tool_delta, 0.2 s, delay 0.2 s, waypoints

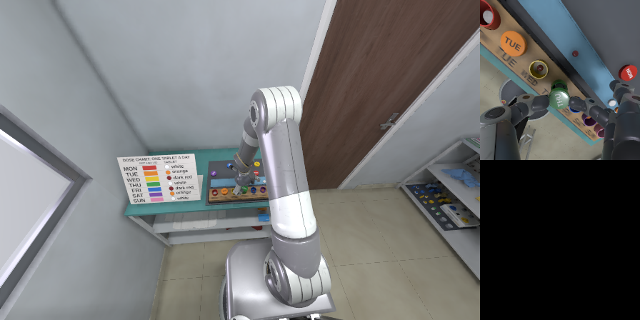R 28 839 502, 3 100 4, 66 -5 75, 32, tips 0 -30 158, 30 98 174, 0 25 161, -30 99 174. Base. Camera 920, 0 76 65, 100 0 0

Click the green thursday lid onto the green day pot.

R500502514499523501486t500513494i500497501m500479490r500495501 B500500500
